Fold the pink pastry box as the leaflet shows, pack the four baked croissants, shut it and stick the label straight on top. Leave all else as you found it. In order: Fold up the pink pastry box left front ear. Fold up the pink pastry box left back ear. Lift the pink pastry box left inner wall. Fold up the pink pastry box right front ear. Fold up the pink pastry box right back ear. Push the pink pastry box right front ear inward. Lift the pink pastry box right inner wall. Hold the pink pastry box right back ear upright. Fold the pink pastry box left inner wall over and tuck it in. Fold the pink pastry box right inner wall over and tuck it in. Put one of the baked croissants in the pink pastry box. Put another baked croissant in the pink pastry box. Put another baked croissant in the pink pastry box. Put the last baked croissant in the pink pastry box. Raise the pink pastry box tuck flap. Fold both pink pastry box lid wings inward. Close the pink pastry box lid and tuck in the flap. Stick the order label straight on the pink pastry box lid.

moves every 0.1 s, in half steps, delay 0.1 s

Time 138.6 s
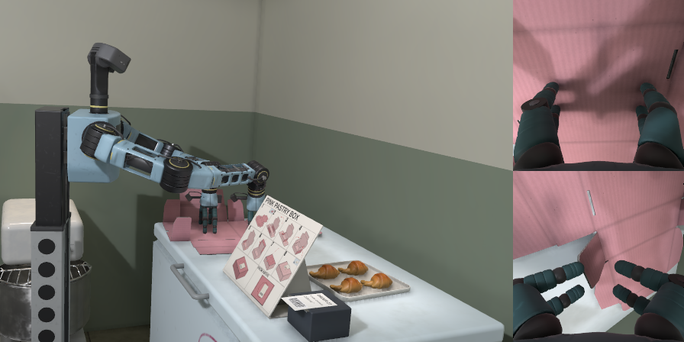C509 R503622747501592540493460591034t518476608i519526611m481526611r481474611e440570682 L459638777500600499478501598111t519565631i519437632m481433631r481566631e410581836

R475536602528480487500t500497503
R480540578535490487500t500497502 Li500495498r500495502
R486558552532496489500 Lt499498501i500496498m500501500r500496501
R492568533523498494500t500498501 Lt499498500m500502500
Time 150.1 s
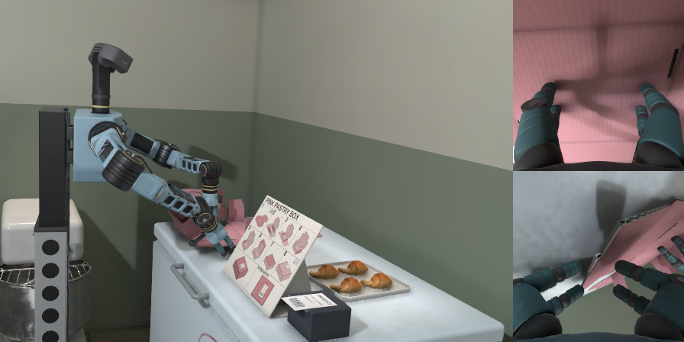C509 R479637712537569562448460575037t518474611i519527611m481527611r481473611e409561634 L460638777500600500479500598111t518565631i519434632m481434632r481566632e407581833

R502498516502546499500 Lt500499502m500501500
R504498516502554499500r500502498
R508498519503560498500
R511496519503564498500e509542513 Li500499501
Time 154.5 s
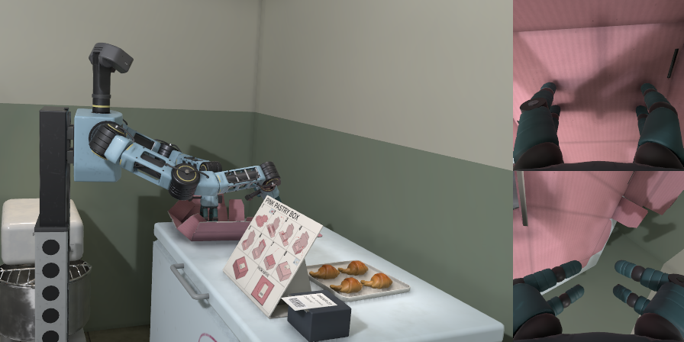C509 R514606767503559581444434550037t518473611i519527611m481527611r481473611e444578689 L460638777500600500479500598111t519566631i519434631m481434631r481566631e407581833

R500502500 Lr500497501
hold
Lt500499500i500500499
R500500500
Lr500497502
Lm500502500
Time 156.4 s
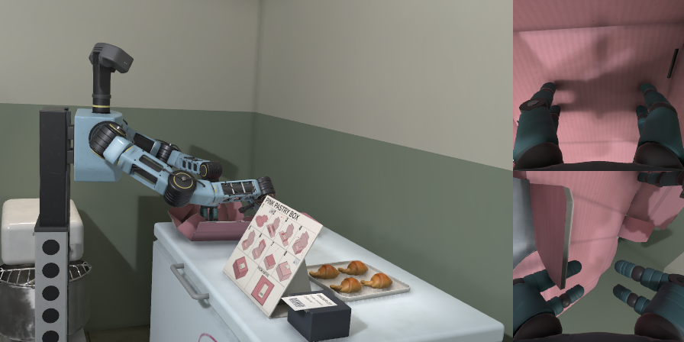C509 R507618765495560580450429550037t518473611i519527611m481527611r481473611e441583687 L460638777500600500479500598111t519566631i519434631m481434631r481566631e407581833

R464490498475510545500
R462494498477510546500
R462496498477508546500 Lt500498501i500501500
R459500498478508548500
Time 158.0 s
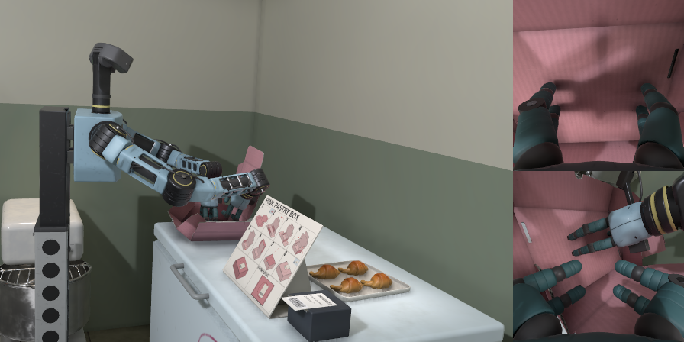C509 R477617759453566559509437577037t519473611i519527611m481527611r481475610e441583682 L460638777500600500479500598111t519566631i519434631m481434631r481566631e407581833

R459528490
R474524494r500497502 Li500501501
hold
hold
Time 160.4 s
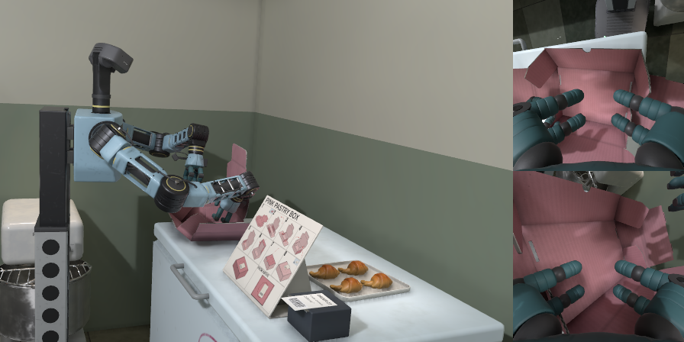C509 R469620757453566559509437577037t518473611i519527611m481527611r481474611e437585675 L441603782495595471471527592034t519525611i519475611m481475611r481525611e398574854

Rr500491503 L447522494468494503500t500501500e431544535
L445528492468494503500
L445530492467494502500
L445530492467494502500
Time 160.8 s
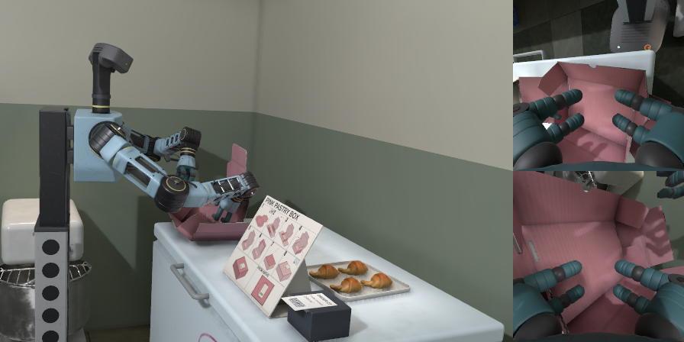C509 R469620757453566559509437577037t518473611i519527611m481527611r481474611e437586675 L432606781495588453467543584036t519526611i519474611m481474611r481526611e387580861

L445530492468494501500
L453526492474496501500
Rr500491504 L469516495483498500500
hold
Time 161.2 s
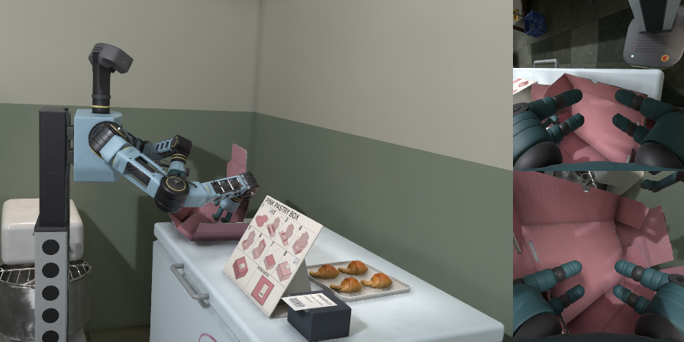C509 R469620757453566559509437577037t518473611i519527611m481527611r481474611e437586675 L423610780497579438464557574036t519527611i519474611m481474611r481526611e373584866

hold
L500500497498500501500
hold
Rr500492503 L503502498
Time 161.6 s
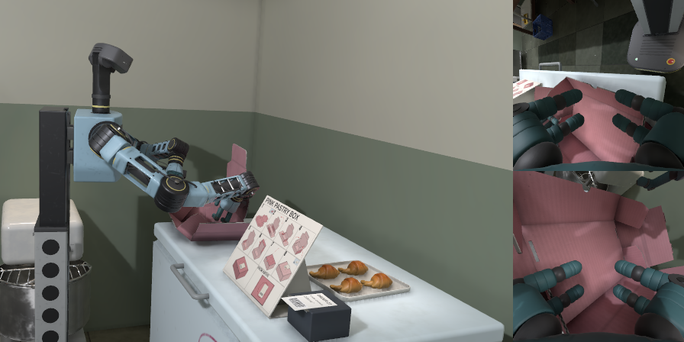C509 R469620757453566559509438578037t518473611i519527611m481527611r481473611e437585675 L421611779497576435464560572036t519527611i519474611m481474611r481526611e370585867

L517510510
L536520523
L554522530
L567518528
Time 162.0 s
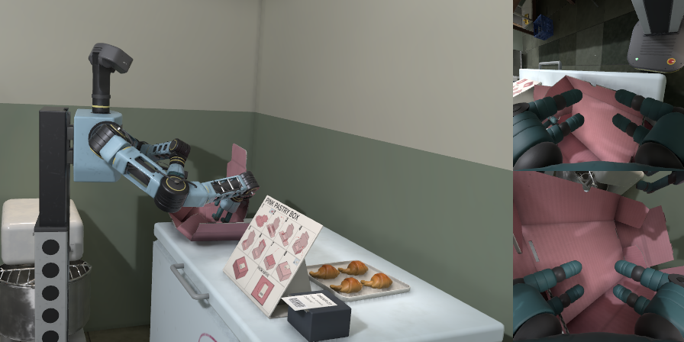C509 R469620757454566559509438578037t518473611i519527611m481527611r481473611e437585675 L424612781497576435464560571036t519527611i519474611m481474611r481526611e370585867

Rr500492502 L572516518
L575516508
Rr500493502 L574524501
L574530496r500502501
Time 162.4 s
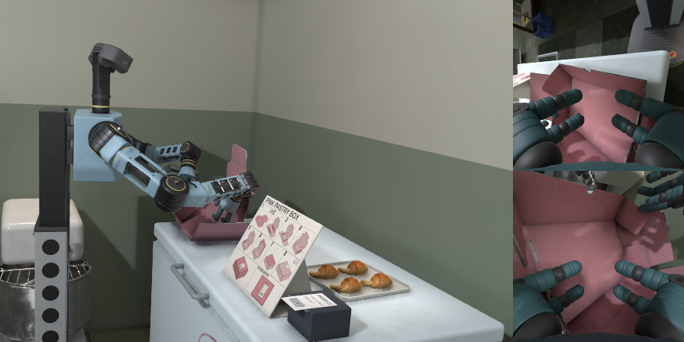C509 R469620757454566559509438578037t518473611i519527611m481527611r481473611e437585675 L435615785497576435464560572036t519527611i519474611m481474611r481525610e376586864

L568538498
L557542501r500503502
R499512498507498493500 L538532502
R496514498510498480500 Lr500503502
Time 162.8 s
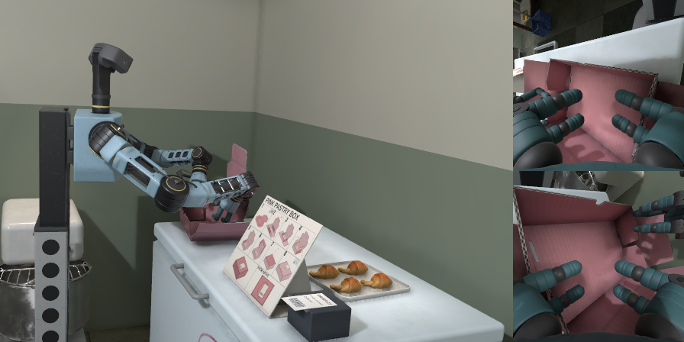C509 R469620757454566559509438578037t518473611i519527611m481527611r481473611e437586675 L446620785496576435464559572036t519527611i519474611m481474611r481525610e383588858

R495516496515498470500 L507508500
R497516495516500467500
R497516495517498466500r500492503
R497516495516498464500
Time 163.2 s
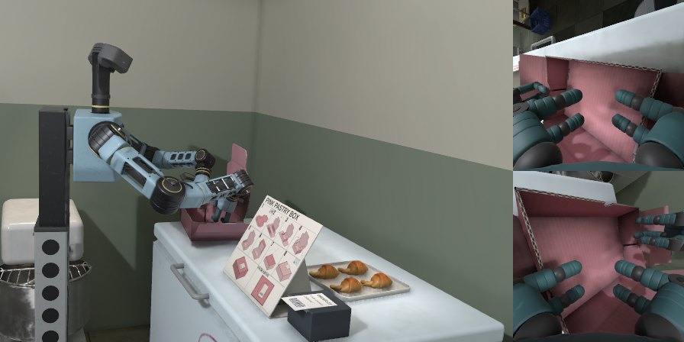C509 R469621757463570561499434575037t518473611i519527611m481527611r481474611e434586670 L448622785497576436464559572036t519527611i519474611m481474611r481526610e384588857

R498516494516498464500 Lr500504502
R498516494514498465500 L500502500500500500500
R498514494513498476500 L510478515506500491500
Rr500491503 L524450534514502478500
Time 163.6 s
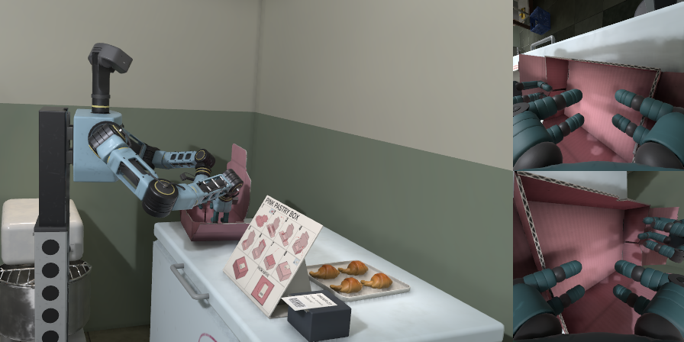C509 R468622756479572566484431571037t518473611i519527611m481527611r481474611e430587663 L449622785497577436464559572036t519527611i519474611m481474611r481526611e384588857

L534424554519502469500r500502501
R502510499506500501500 L533416570523502466500r500499499
L516434587521502475500
L499458604518500484500
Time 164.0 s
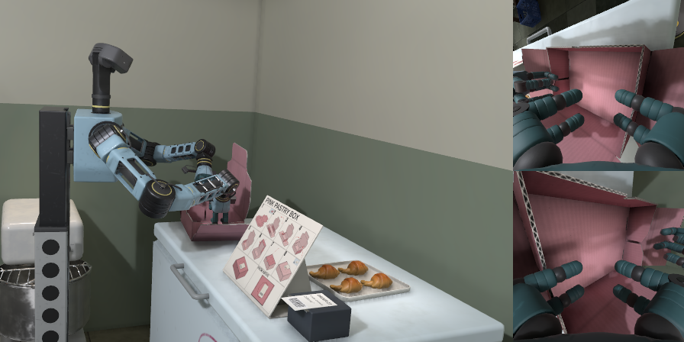C509 R468622756483572567480431569036t518474610i519527611m481527611r481473611e428587661 L453612793508582443473557578036t519527611i519474611m481474611r481528612e384583861

L481480617514500492500
Rt501498501 L471494621512500499500
L467504625
L465514623e431470537
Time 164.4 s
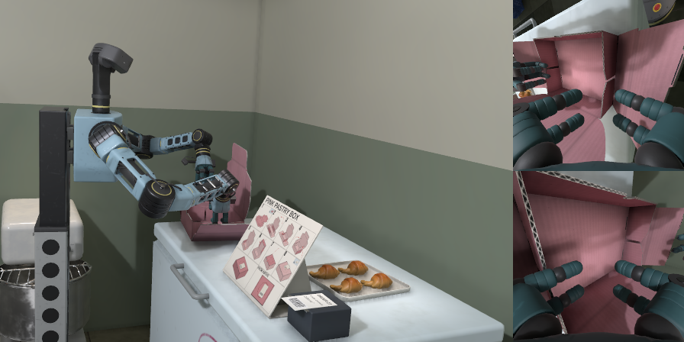C509 R468622756483572567480431569036t518474610i519527611m481527611r481473611e428587661 L452607811514586451477551583036t519527611i519474611m481474611r481527611e376578868

Rt500498501 L467536615492500499500
L470560603479500495500
L481588570473500493500
L490606534474500491500
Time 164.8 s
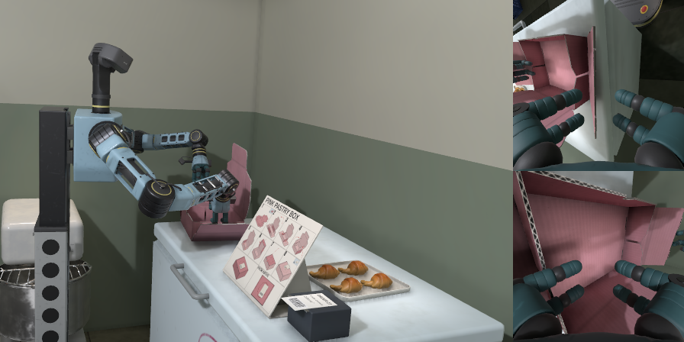C509 R468622756483572567480431569037t519474611i519527611m481527611r481473611e428587661 L446612830514584448478554581036t519527611i519474611m481474611r481527611e364574874

L503586488484500494500
L512546455
L518500436500500500500
Rr500493502 L520472432506500501500
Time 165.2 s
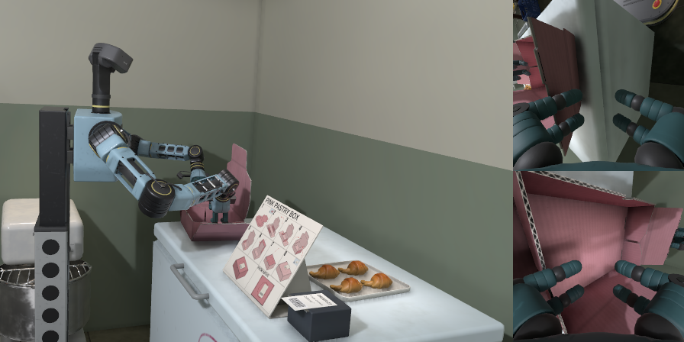C509 R468622756483572567480431569037t519473611i519527611m481527611r481473611e428587661 L446626832517577438480564574036t519527611i519474611m481474611r481527611e361579872

L520460429512500503500
L521462426516500506500
L521466423519500506500
L522474420521500505500
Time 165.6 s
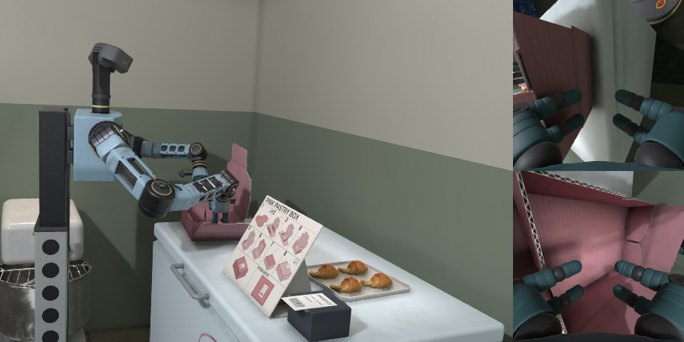C509 R468622756483572567480431569037t519473611i519527611m481527611r481473611e428587661 L449621822516580442479560577036t519527611i519474611m481474611r481527611e366580871

L523484419523500505500
L522494418523500505500e573500468
Rt499498501 L523510419526500506500
L521524426527500507500m500499500
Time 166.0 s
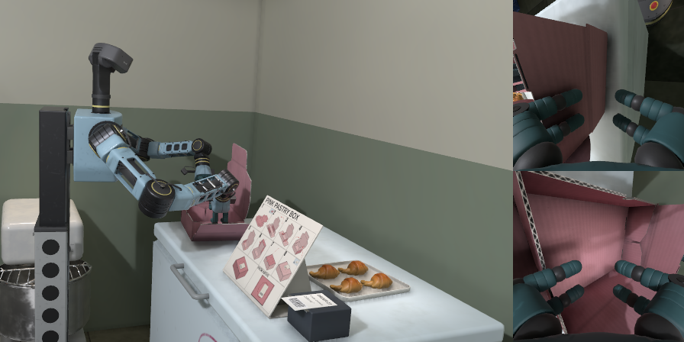C509 R468622756483572567480431569037t519473611i519527611m481527611r481473611e428587661 L452618809513587452477550584036t519527611i519474611m481474611r481527611e377581866

L517540438531500509500
L514548451536500509500
L508540467530500508500
Li500497502m500496502
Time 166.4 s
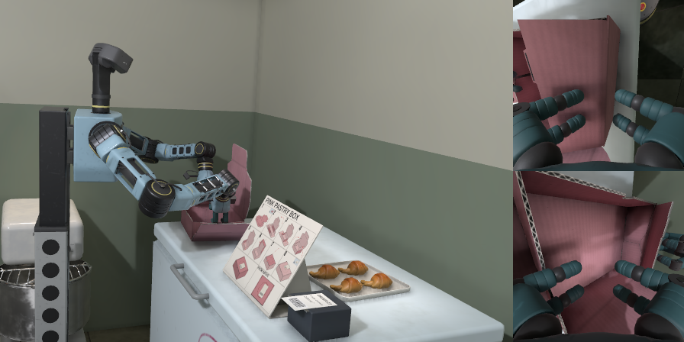C509 R468622756483572567480431570037t518473611i519527611m481527611r481473611e428587661 L455623799509594467475534591034t519527611i519476610m481476609r481527611e388581859

Li500496502
Rr500494502 Li500495502m500497502
hold
Rt501499501 Li500496503
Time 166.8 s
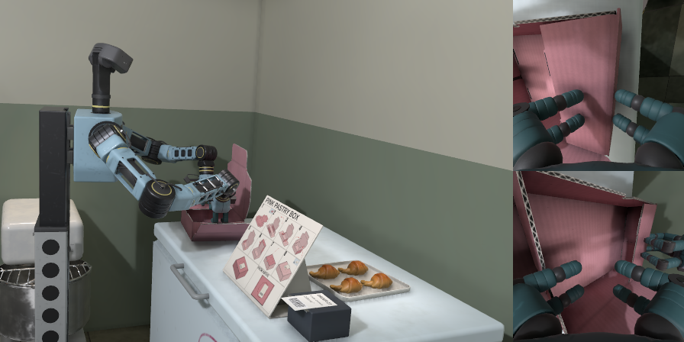C509 R468622756483572567479431569037t518473611i519527611m481527611r481473611e428587661 L456625797507597475475526593035t519527611i519475610m481474610r481527611e391581856

L499514498506500501500t500497498i500503500m500503500r500497498
L500530500516500506500i500504499m500504499
Rr500494501 L500548500526500509500r500497498
L500560503534500510500t500501500r500501500
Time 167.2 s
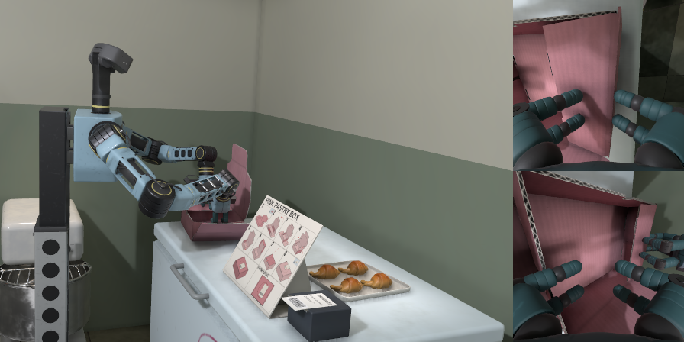C509 R468622756483572567480431569037t519474611i519527611m481527611r481473611e428587661 L456627797507597477474524594033t519525610i519475610m481475610r481526610e392582855

Rt500498500 L498566504533500508500t500498499i500502499m500501499r500497499
L497564507529500509500t500496498i500503499m500502499r500495498
L495554511522500506500i500502499
L494540516i500503499r500495498
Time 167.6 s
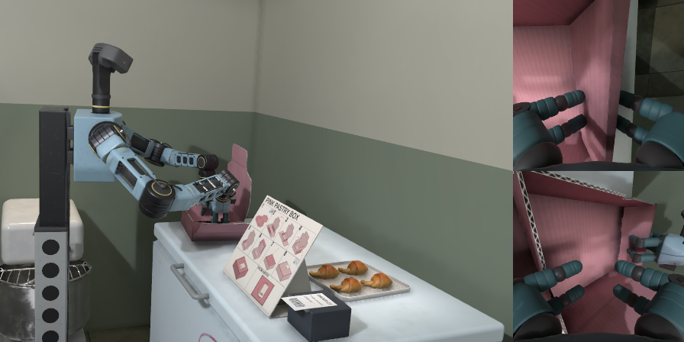C509 R468622756483572567480431569036t519474611i519527611m481527611r481474610e428587661 L456637798501600496473504596028t519523608i519478608m481478609r481523609e397583849

L493524517504500502500t500497499i500504499m500504498r500495498
Rr500493502 L496512515496500498500t500497499i500506498m500505497r500495498
Rt500497501 L497506510490500497500t500496499i500506498m500505497r500495498
L498502504488500497500t500496499i500506498m500505498r500495498
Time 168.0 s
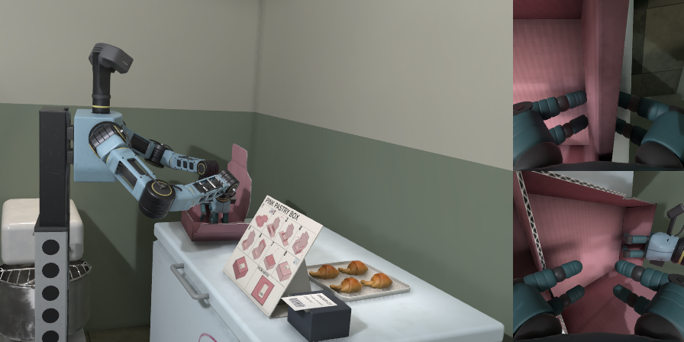C509 R468622756483572567480431569036t519474610i519527611m481527611r481474610e428587661 L455641801500600499473501596022t519520607i519481607m481480607r481518607e396584850

L500500503488500497500t500496499i500506498m500505499r500495499
L500498500490500497500t500496499i500506498m500505499r500495499
L500500500493500497500t500496498i500507497m500506498r500495498
Rt500497502r500493503 Lt500495498i500507497m500506497r500495498
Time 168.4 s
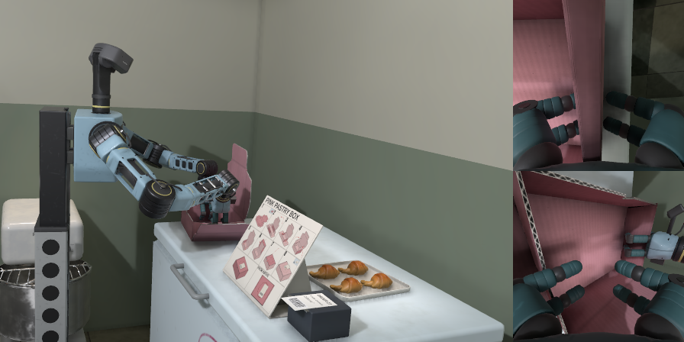C509 R468622756483572567480431569037t519474610i519527611m481527611r481474610e428587661 L455641801502600493473507596013t519515607i519486606m481485606r481513605e394584852

Lt500495498i500507497m500506497r500495498
Rt499497502r500492503 Lt500495498i500507497m500506498r500494498
R500500500500500500500t499497501r500493502 L500500500500500500500t500496499i500507497m500506498r500494498
Lt500496499i500508496m500506497r500493497
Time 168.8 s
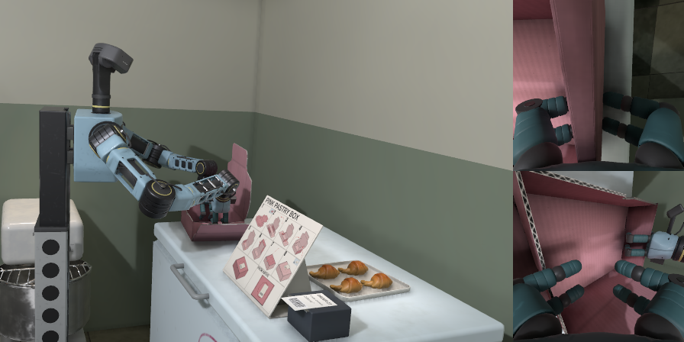C509 R468622756483572567480431569037t519473611i519527611m481527611r481473611e428587661 L455641801503600492473509596005t519511605i519489605m481489605r481511605e393585852

Lt500496498i500508495m500507496r500493496
Li500509494m500507495r500492495
Rt500499500r500495501 Lt500495496m500508494r500492494
L496498501497500500500i500509493r500491494
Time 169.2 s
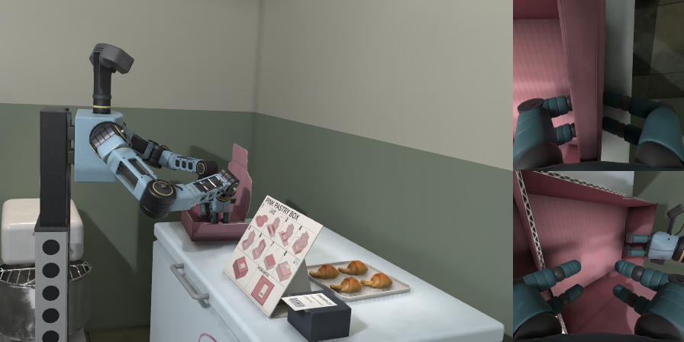C509 R468622756483573566480432570038t518472612i519527611m481527611r481472612e428587661 L455641801503600492473509596004t519510606i519490606m481490606r481510606e393585852

Rt500499499r500496500 L494496502492502499500i500510492r500491493
L493494500482502496500m500509493r500490493
Rt500500499 L496494501471502491500t500494496i500511491
Rr500496500 L496494501463500490500m500510492r500489492
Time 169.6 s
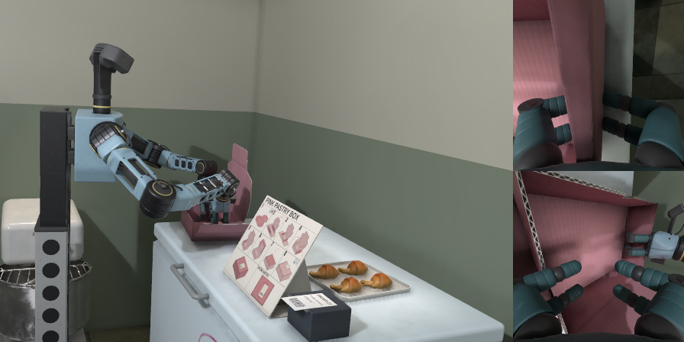C509 R468622756483573567480431570037t518473611i519527611m481527611r481472612e428587661 L455641801503599488473512596003t519510606i519490606m481490606r481510605e392585853

Rt501500500 L497494500459502488500i500512490
Rr500496499 L497492500457502489500i500513488m500512490
L499492498456502487500t500494496i500515486m500513488r500488491
Rr500496499 L499490498456500487500t500493495i500515485m500513487r500487490
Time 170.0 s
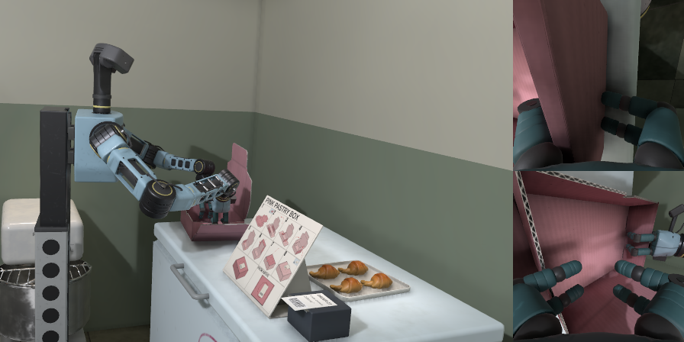C509 R468622756483573567480431570037t519473611i519527611m481527611r481473611e428587661 L454640800508595469475532591004t519510606i519489608m481489607r481510605e385587858

Rt499500500r500496500 L500488497453500487500t500492494i500515484m500514486r500486489
Rt499499500 L500490497459502488500i500515483m500514485r500484488
L499498498470502489500
L499506498
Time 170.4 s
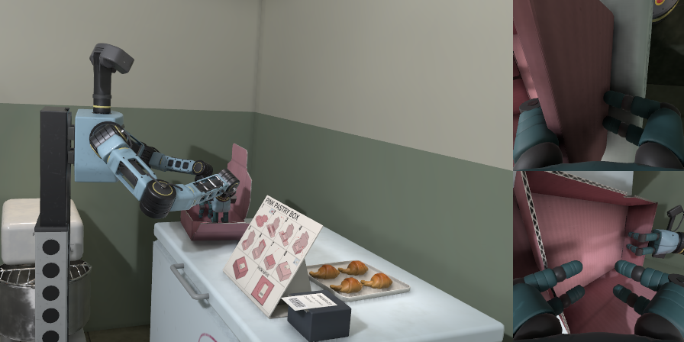C509 R468622756483573567480431570036t519474611i519527611m481527611r481474610e428587661 L455640799513586451476551583007t519513608i519490609m481490608r481513607e379588860

L499514498t500488492m500514484
Rt500498501r500494502 L499518498493502497500
L499520498500502500500
L498522501507502503500
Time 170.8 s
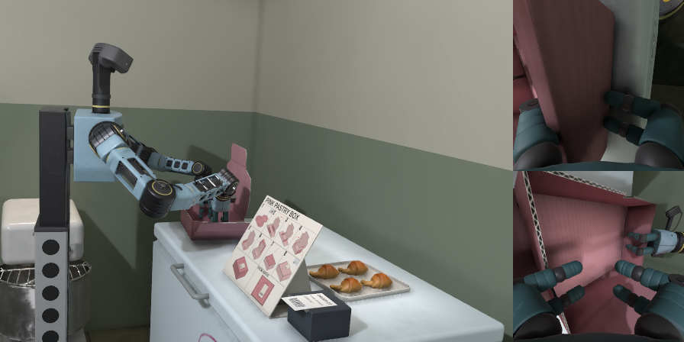C509 R468621756483573567480431570036t518474610i519527611m481527611r481474610e428587661 L455640799515585449477553582007t519513607i519489609m481490609r481513607e378589861

L498524501510502503500t500489492i500515485m500514486
Rr500495501 L498526501512502503500
L498526501515502504500
R501502502 L498528501519502506500
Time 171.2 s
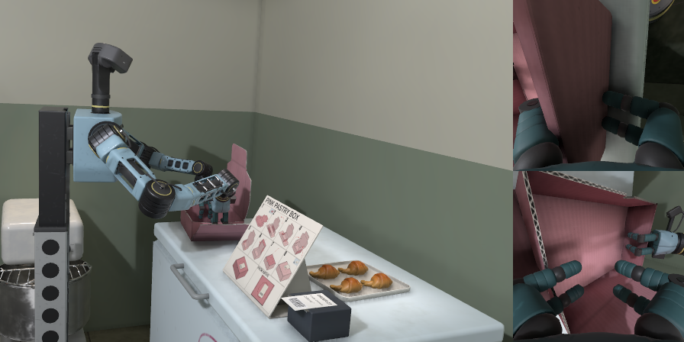C509 R468622755483573567480431570037t518473611i519527611m481527611r481473611e428587661 L455640800512589457476545586006t519511606i519489609m481489609r481512606e381588860

L498528501519502506500
Rr500496500 L498524501516502506500
L498516501m500513487r500486490
L498512501
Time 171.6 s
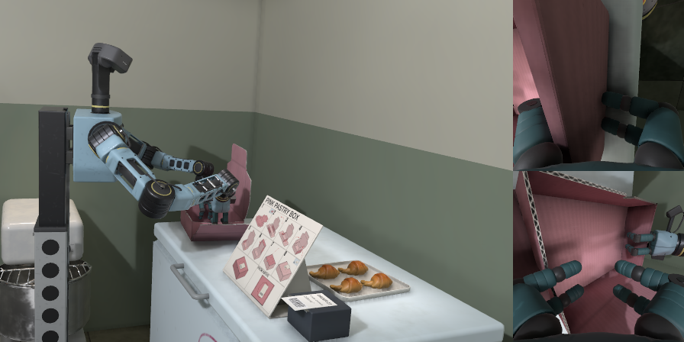C509 R468622755483573567480431570037t518473611i519527611m481527611r481473611e428587661 L455641800509594468475534591004t519510605i519490607m481490607r481511605e384587858

hold
Rr500496500
Rt501499500
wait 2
R504474485488500497500t500499500
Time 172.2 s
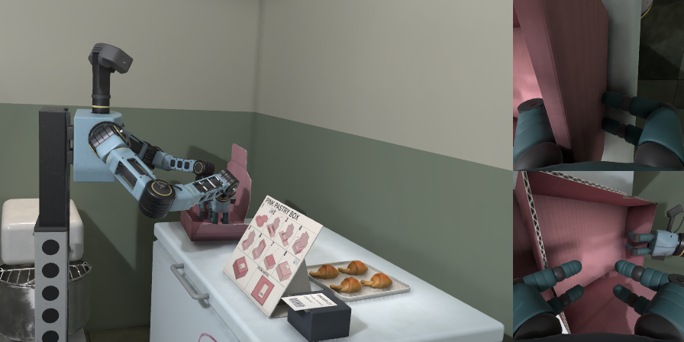C509 R468622755483573567480431570037t519473611i519527611m481527611r481473611e428587661 L455641800509595470475532591004t519510605i519490607m481490606r481511605e385587857

R509446464474498494500
R513432436465498493500r500498500
R514438413465498493500t499500500r500499500 L499510498t500492495i500514489m500512491
R515458391474500494500r500500499
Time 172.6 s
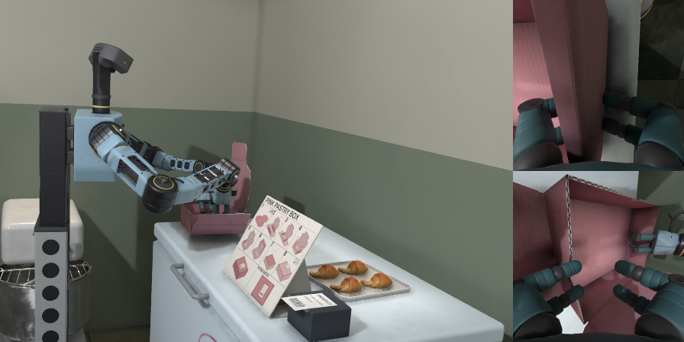C509 R469615749485581557478442578037t519473611i519527611m481527611r481473611e430583660 L455641800509595469475532591003t519510605i519490605m481490605r481510605e385587857

R513476377482500496500 L498510501
R514492372486500498500
R516500371489500498500
R517506370r500500501
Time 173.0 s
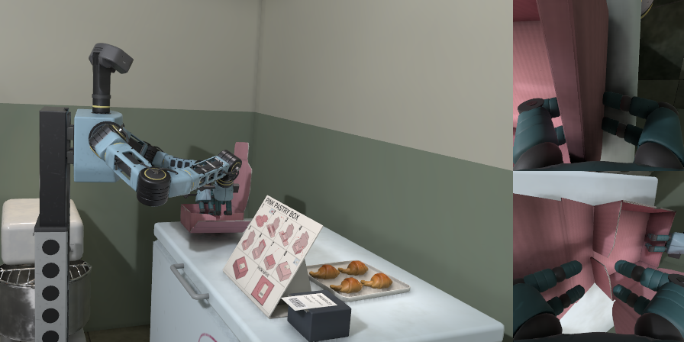C509 R472611729487587548477451584037t518473611i519527611m481527611r481474610e427575651 L455641800509595469475532591003t519510605i519490605m481490605r481510605e385587858

R517514372500500500500 Lt500492494i500513491
R518536381511498505500
R520562397522498506500
R517592431526500509500
